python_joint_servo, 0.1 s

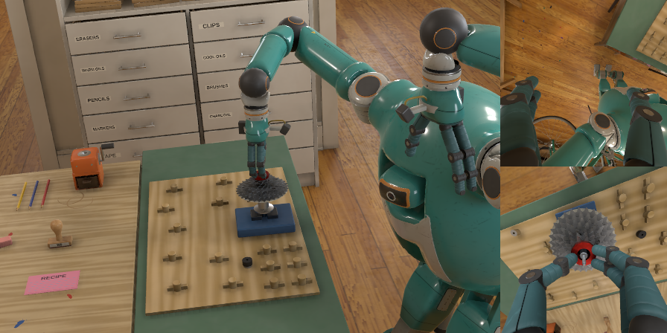R joints 81 108 -53 134 107 -83 -6, 341 -330 175, 2 2 -100, 57 82 2, 20, tips 0 -17 143, 12 20 145, -12 19 145. L joints 29 137 28 96 -36 112 -56, 302 320 470, 0 0 -100, 0 -100 0, 126, tips 0 75 145, 12 -74 147, -12 -74 147. Torso joints 435. Base. Camera 1024 1226 1092, -34 -81 -47, -90 42 -7
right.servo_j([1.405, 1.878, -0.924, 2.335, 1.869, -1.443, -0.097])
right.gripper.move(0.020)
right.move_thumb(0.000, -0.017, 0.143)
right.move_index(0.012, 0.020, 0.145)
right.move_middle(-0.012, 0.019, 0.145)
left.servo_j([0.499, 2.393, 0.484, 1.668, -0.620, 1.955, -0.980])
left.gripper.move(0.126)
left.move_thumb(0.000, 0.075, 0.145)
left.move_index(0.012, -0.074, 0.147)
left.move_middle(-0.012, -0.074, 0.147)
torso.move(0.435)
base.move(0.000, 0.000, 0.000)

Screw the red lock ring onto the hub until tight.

right.servo_j([1.389, 1.875, -0.912, 2.344, 1.860, -1.443, 0.428])
right.gripper.move(0.005)
right.move_thumb(0.000, -0.001, 0.137)
right.move_index(0.012, 0.005, 0.140)
right.move_middle(-0.012, 0.005, 0.140)
left.servo_j([0.500, 2.394, 0.485, 1.666, -0.620, 1.956, -0.980])
